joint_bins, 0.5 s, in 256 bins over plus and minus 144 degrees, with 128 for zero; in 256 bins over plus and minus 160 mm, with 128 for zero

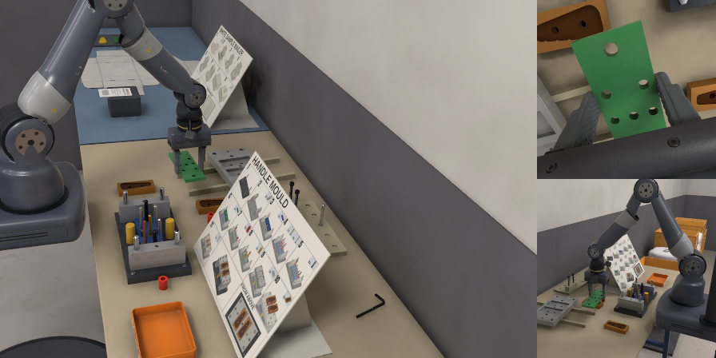R joints -15 41 97 0 43 100, 465 111 105, 0 -1 -100, -100 -9 0, 58. Torso joints 595. Base. Camera 159 -1294 899, 32 81 -49, 94 -32 7

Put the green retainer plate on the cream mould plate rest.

124 139 120 128 125 131 111 128 128 128 128
